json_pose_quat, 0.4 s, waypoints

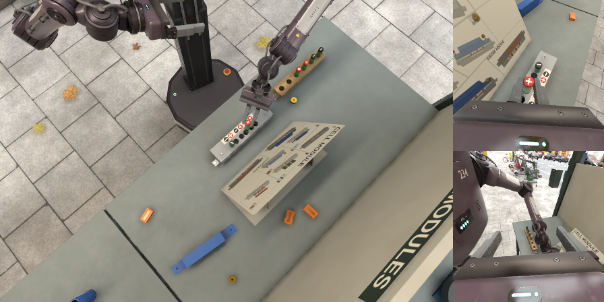R 306 -103 1369, 3 95 -32, 99 3 16, 110. L 506 -7 962, 48 -54 -69, -75 -66 0, 20. Base. Camera 808 -242 1976, -23 11 -97, 43 90 0
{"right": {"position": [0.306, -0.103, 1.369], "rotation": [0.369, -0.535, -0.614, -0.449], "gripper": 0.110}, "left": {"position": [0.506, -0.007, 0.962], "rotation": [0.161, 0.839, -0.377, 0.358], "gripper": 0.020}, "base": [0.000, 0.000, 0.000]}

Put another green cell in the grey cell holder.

{"right": {"position": [0.306, -0.104, 1.369]}, "left": {"position": [0.526, -0.061, 0.951], "rotation": [0.190, 0.804, -0.446, 0.344], "gripper": 0.000}}
